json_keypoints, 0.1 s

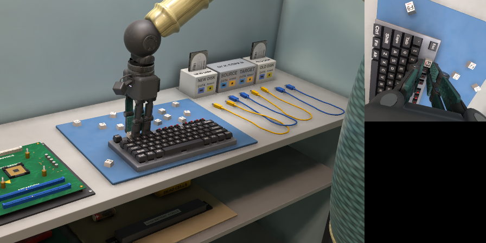R 685 108 51, 0 0 -100, 98 -20 0, 18. Base. Camera -138 889 616, 59 -68 -43, -73 -68 8
{"arm": {"points": [685.0, 107.3, 171.3, 666.2, 111.6, 51.3, 703.7, 104.1, 51.3]}, "base": [0.0, 0.0, 0.000]}

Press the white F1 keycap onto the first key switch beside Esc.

{"arm": {"points": [685.0, 107.4, 171.1, 660.6, 112.5, 51.1, 709.4, 102.6, 51.1]}}
